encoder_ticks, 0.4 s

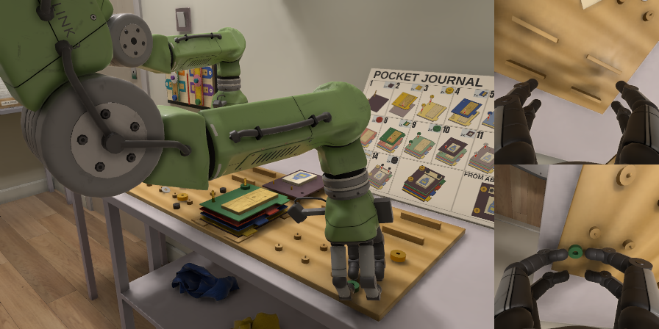R joints 8 -32 37 85 138 100 119, 368 -284 817, 9 -20 -98, 92 39 0, 22, tips 18 -19 131, 18 19 131, -18 19 131, -18 -19 131. L joints 6 28 13 50 36 -111 -35, 602 253 871, 0 0 -100, -42 91 0, 119, tips 18 68 147, 18 -67 147, -18 -67 147, -18 67 147. Torso joints 819. Base. Camera -100 -529 1183, 66 68 -33, 71 -70 -2
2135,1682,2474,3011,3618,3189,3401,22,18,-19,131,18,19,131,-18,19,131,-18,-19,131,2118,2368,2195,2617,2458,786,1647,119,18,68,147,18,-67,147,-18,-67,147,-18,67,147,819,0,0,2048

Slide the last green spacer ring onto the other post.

2135,1682,2474,3011,3618,3189,3401,11,18,-16,131,18,12,131,-18,12,131,-18,-13,131,2117,2358,2225,2592,2454,794,1965,118,18,67,147,18,-67,147,-18,-67,147,-18,66,147,819,0,0,2048
